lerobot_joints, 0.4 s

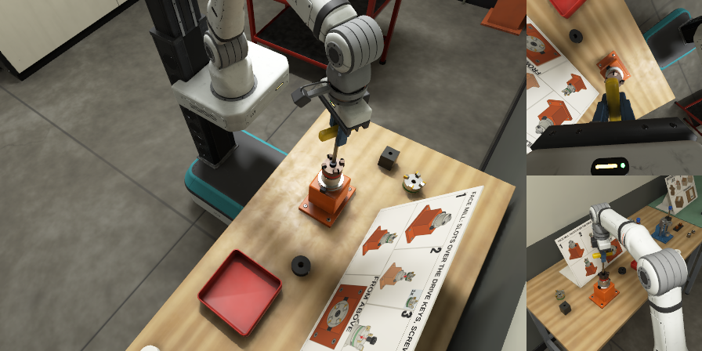R joints 22 19 84 0 78 -81, 557 -197 285, -1 0 -100, -86 51 1, 17. Torso joints 416. Base. Camera 743 -632 864, -37 39 -84, 80 60 -8
{"j1.pos": 21.6, "j2.pos": 19.0, "j3.pos": 83.5, "j4.pos": 0.0, "j5.pos": 77.7, "j6.pos": -81.1, "grip.pos": 16, "t1.pos": 415.8, "forward.pos": 0.0, "left.pos": 0.0, "turn_left.pos": 0.0}

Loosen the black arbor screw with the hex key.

{"j1.pos": 21.7, "j2.pos": 18.9, "j3.pos": 83.7, "j4.pos": 0.2, "j5.pos": 77.5, "j6.pos": -27.4, "grip.pos": 0, "t1.pos": 415.8, "forward.pos": 0.0, "left.pos": 0.0, "turn_left.pos": 0.0}
